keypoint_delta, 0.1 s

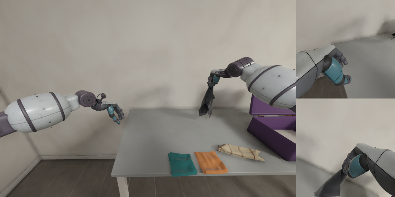R 467 234 766, 3 92 40, 7 -40 91, 0, tips 21 54 151, 30 67 154, 6 64 153. L -190 418 598, 51 85 -14, -10 -10 -99, 44, tips 21 -26 153, 30 -90 155, 6 -90 155. Base. Head 0 24. Camera 1392, 0 41 91, 100 0 0

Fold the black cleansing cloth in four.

R470473488496502493495503493t504519492i499486494m500494497 L497503501525484498527482507t500500500i500500500m500500500 B500500500
